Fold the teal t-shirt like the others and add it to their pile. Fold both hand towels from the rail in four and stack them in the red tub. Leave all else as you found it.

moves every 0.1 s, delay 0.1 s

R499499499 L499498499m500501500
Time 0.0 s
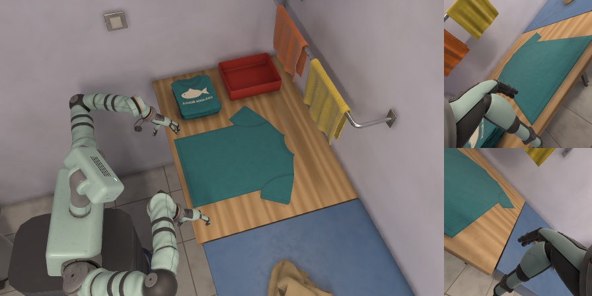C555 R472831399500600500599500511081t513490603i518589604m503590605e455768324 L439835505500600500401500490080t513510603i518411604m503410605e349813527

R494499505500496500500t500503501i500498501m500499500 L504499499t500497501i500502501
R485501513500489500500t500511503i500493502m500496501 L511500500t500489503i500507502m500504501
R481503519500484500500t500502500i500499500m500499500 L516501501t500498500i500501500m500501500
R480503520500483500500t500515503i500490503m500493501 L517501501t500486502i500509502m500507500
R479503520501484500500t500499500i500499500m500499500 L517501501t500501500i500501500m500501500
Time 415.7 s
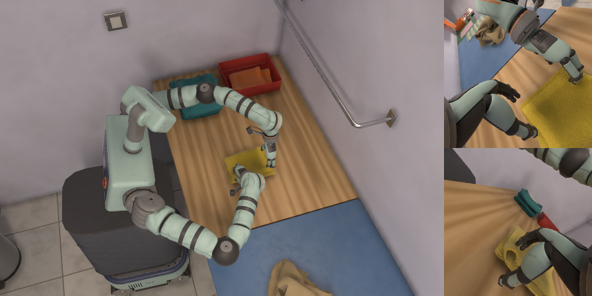C555 R516857460496599514474485595062t512502605i518577606m503577605e499812365 L544839476488594531469467589060t513497605i518424605m503424605e482792523

R502497490 L498492502496494500500t500500499i500501500
R502496490 L497492502496492501500t500498500i500502500m500501500
R502495490 L496491503496491501500t500493500i500506500m500504500
R502493491498502500500 L496491505495491501500t499500500i500499500m500501500
R501491492497504500500 L495491506495491501500t500501500i500499500
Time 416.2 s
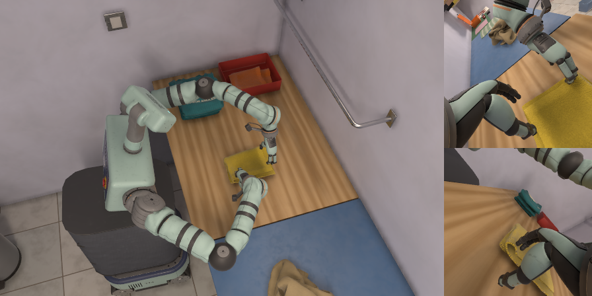C555 R517855454496599514474486596062t512502605i518577606m503577605e497811361 L543835477483596521457473586053t513493605i518428605m503427605e481790528

R501487492497505500500 L494490506495491502500
R501482492497505499500 L494490506495491502500t500501500
R501478493497505499500 L494491506496490501500
R501477494497505500500 L494491506496491501500
R500485497498504500500 L495494505497495501500
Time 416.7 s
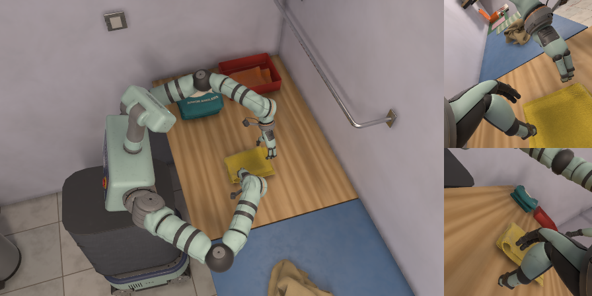C555 R519847449498600508483491598062t512502605i518577606m503577605e494805358 L541831479478597509442479579056t513495605i518426605m503426605e479787536

R500494499 L497497502
hold
hold
R500493496500503500500t500499500m500501500 L494498502501495497500
R502487492500507500500t500498500i500501500m500502500 L488498504501489493500
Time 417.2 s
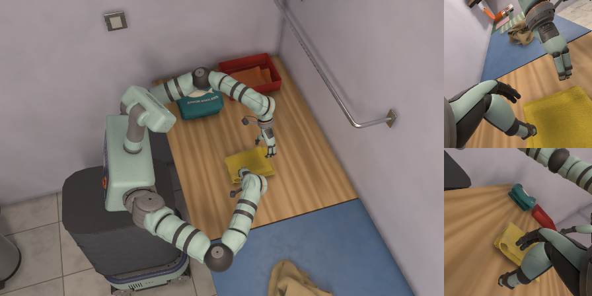C555 R519844448498600507486492599062t512502605i518577606m503577605e494802357 L540830480477597507439480577056t513495605i518426605m503426605e478786538

R503484490501508499500 L485498505500487491500e486483520
R503485490501508499500i500502500 L485499505499487492500
R504486490501509500500 L486500503500488493500
R504487490501509500500t500498500i500502500m500502500 L486501503500488493500
R504486489500508500500 L486500502500488492500
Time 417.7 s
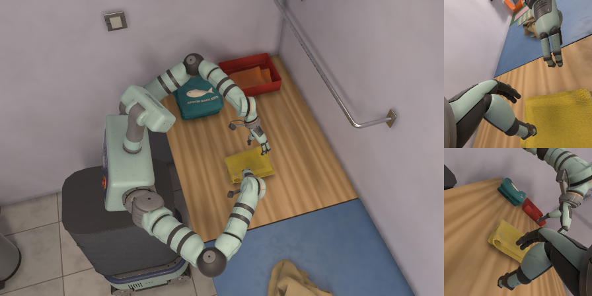C555 R522837442500600509503491600066t512500605i518579606m503578605e489798352 L533831482491600503420491560056t513495605i518426605m503426605e470777548

R504486489500508500500i500502500 L486499501500488492500
R503486490501508500500i500501500 L485500500500487492500
R503486490501508499500t500499500i500502500m500502500 L485501499500487493500
R504486489501509499500i500501500 L486501497500488494500
R505487489502509499500t500498500i500502500m500502500 L486502496501489496500
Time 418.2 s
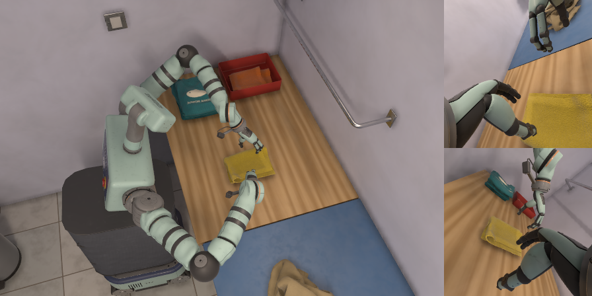C555 R524830436502599511518489598071t512498605i518581606m503581605e483794347 L526832482505600503408504539056t513495605i518426605m503426605e464768550

R505487489502508499500i500501500 L485505496501489497500
R504486489503508499500t501498500i500501500m500502500 L484508495501489498500
R504486489503508499500i500501500 L482510495501490499500e503492483
R504487488502508499500t500498500i500502500m500502500 L482511495501490499500
R504487488503509499500 L482512495501489499500
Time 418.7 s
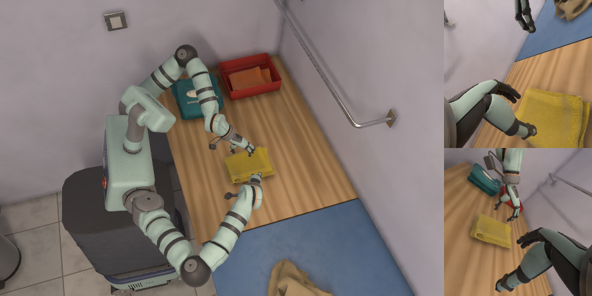C555 R528823429506599515533484593075t513495605i518583605m503583605e477791343 L518837479509599506402507520056t513495605i518426605m503426605e463762544

R505487489503509498500t500498500i500502500m500502500 L483513495501489499500
R505487489502508498500 L485513495501490498500
R504487490502508499500t500498500m500502500 L488512496501490498500
R503488490503508499500 L491511498501491499500
R503489490503508498500i500501500m500502500 L493510499501492500500
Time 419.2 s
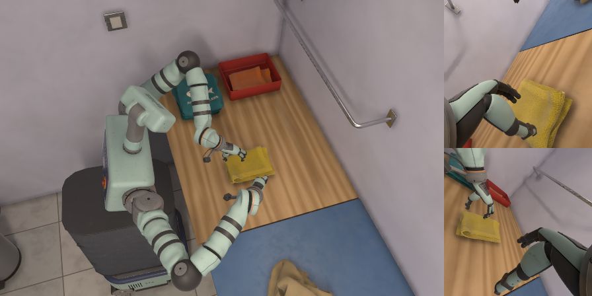C555 R531817423510598519548479585081t513493604i518586605m503585605e470788339 L511844476510599510401510500056t513495605i518426605m503426605e466760532

R503489491502508498500 L495508499501495500500
R502489491502507498500t500499500 L496507499500497500500
R502489492502507498500 L496508500500498500500
R502489492502507498500t500498500i500502500m501501500 L496508501500499500500
R502490492502507498500 L497507500500499500500
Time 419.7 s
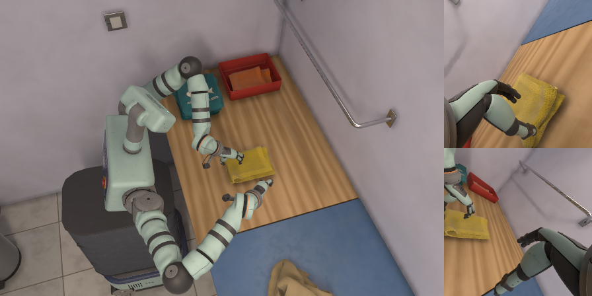C555 R533812418517596521559473576081t512491604i518586605m503587605e464786337 L508850476509599511401510493056t513495605i518426605m503426605e468761526

R502490492502507498500i500502499m500502500 L497506500500498500500
R502490492502507498500 L498506500
R502491492502507498500m500501500 L498506500500498499500
R502491493503507498500t500499500i500501500m500501500 L498506501
R501492494502507498500 L498505501500499500500
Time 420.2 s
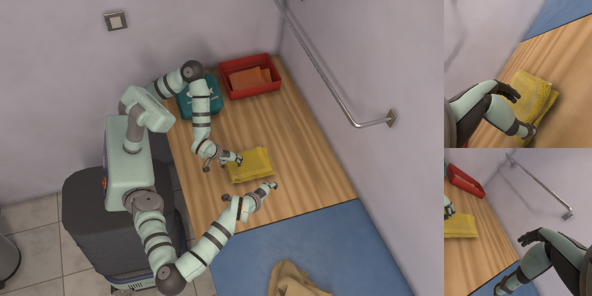C555 R535807413523595523567467566081t513490603i518588604m503589606e460785335 L508854476510599512401511489056t513495605i518426605m503426605e470763523

R500494496501505499500
L499500500499499500500
hold
L499498501500500500500
L499498501
L499499500
